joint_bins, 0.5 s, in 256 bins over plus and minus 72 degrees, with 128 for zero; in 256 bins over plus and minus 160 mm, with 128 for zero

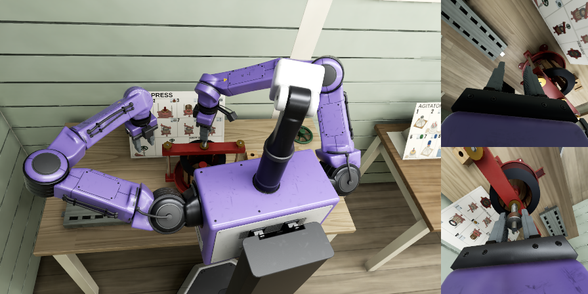R joints 144 -1 54 98 127 73 166, 400 54 336, 0 0 -100, -85 53 0, 31. L joints 135 66 50 122 -43 -100 -74, 421 270 300, -1 0 -100, 44 -90 0, 41. Torso joints 801. Base. Camera -317 287 1198, 58 -24 -78, -27 -96 9

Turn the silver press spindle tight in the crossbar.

128 128 128 128 128 128 128 125 128 128 128 128 128 128 128 111 128 128 128 128
